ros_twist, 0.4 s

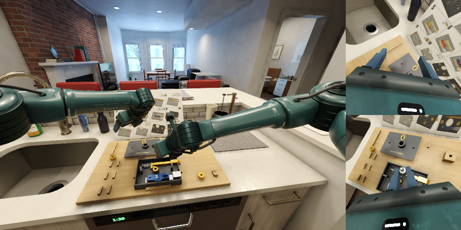R 511 -12 1035, 62 36 -70, 51 -86 0, 17. L 632 138 1087, 50 50 -71, 71 -70 1, 86. Base. Camera 121 -11 1359, 90 -11 -41, -13 -99 0

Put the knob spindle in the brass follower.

right_twist: {linear: {x: -0.050, y: 0.048, z: -0.058}, angular: {x: 0.00, y: 0.00, z: 0.00}}
right_gripper: {position: 0.000}
left_twist: {linear: {x: 0.000, y: 0.000, z: 0.000}, angular: {x: 0.00, y: 0.00, z: 0.00}}
left_gripper: {position: 0.086}
cmd_vel: {linear: {x: 0.000, y: 0.000}, angular: {z: 0.000}}
